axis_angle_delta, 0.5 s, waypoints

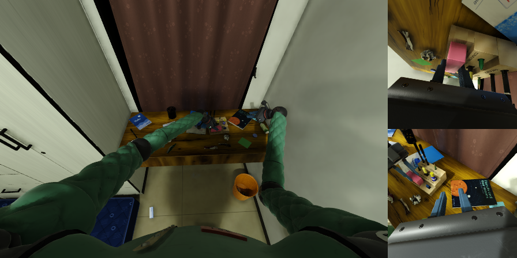R 904 -432 184, 58 54 -61, 76 -62 18, 29. L 885 -192 64, 9 -64 -77, 99 14 0, 29. Base. Camera 145 -5 911, 65 -1 -76, -1 -100 0

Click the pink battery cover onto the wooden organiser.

right position: 0.0 0.0 0.0
left position: 0.0 0.0 -1.1; rotation: 0.09 -0.15 -0.98 0.5; gripper: 0.0
base: 0.0 0.0 0.0
